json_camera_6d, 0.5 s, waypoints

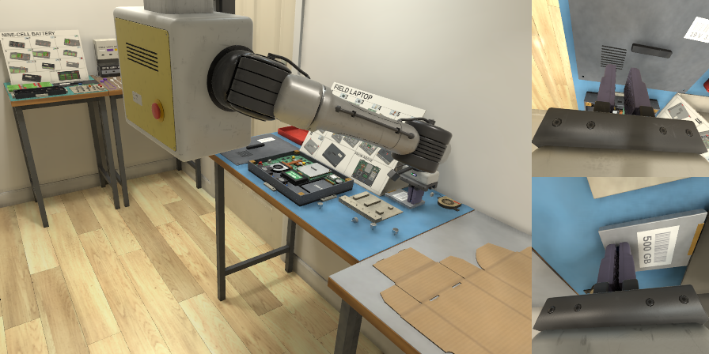R 455 65 1266, -3 90 43, -55 -38 75, 3. L -94 -213 1572, -3 90 44, 83 -22 51, 15. Base. Camera 624, 3 -90 -44
{"right": {"position": [0.455, 0.065, 1.266], "rotation": [-0.836, 0.214, -0.505, -0.548, -0.379, 0.746], "gripper": 0.003}, "left": {"position": [-0.094, -0.213, 1.572], "rotation": [-0.554, -0.379, 0.742, 0.832, -0.218, 0.510], "gripper": 0.015}, "base": [0.000, 0.000, 0.000]}

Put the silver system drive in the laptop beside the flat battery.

{"right": {"position": [0.404, 0.008, 1.201], "rotation": [-0.955, 0.105, -0.278, -0.296, -0.426, 0.855], "gripper": 0.000}, "left": {"position": [-0.094, -0.213, 1.572], "rotation": [-0.554, -0.378, 0.742, 0.832, -0.219, 0.510], "gripper": 0.015}, "base": [0.000, 0.000, 0.000]}
